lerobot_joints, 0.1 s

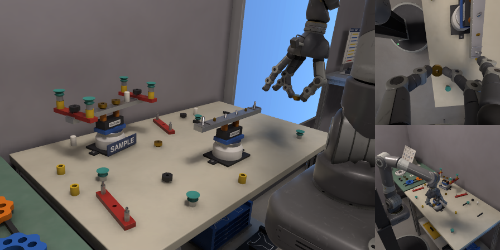R joints 71 -3 20 115 -18 87 -71, 323 -267 214, 2 14 -99, 99 -14 0, 21, tips 0 -24 175, 30 95 176, 0 20 177, -30 102 174. Torso joints 680. Base. Camera -74 634 428, 64 -68 -34, -71 -70 6
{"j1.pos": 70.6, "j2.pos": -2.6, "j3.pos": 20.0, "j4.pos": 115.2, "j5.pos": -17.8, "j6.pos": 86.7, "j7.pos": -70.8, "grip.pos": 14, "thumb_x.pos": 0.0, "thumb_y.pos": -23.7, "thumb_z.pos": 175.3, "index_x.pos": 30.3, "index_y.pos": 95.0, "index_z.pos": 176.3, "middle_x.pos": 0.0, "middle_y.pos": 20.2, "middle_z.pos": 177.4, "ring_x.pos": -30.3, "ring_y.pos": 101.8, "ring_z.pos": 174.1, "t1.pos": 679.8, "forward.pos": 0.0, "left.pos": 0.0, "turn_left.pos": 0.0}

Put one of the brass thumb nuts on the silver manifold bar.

{"j1.pos": 67.9, "j2.pos": -2.3, "j3.pos": 21.8, "j4.pos": 113.1, "j5.pos": -19.4, "j6.pos": 90.1, "j7.pos": -75.5, "grip.pos": 4, "thumb_x.pos": 0.0, "thumb_y.pos": -14.1, "thumb_z.pos": 172.2, "index_x.pos": 30.3, "index_y.pos": 94.3, "index_z.pos": 176.4, "middle_x.pos": 0.0, "middle_y.pos": 3.7, "middle_z.pos": 171.5, "ring_x.pos": -30.3, "ring_y.pos": 108.8, "ring_z.pos": 169.8, "t1.pos": 679.8, "forward.pos": 0.0, "left.pos": 0.0, "turn_left.pos": 0.0}
